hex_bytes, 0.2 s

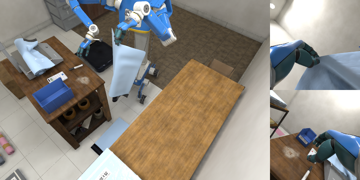R -402 1001 1012, -24 91 -35, -51 -42 -75, 47, tips 15 16 124, 21 78 125, 4 78 125. L -81 626 734, -31 85 -43, 50 53 68, 2, tips 15 -41 123, 21 -55 125, 4 -61 124. Base. Camera 1967, 1 83 56, 100 -1 0

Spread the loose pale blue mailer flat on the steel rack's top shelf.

800800800800800800830800800800800800800800800800800800800800800800FFF800800800800800800800800800800800800
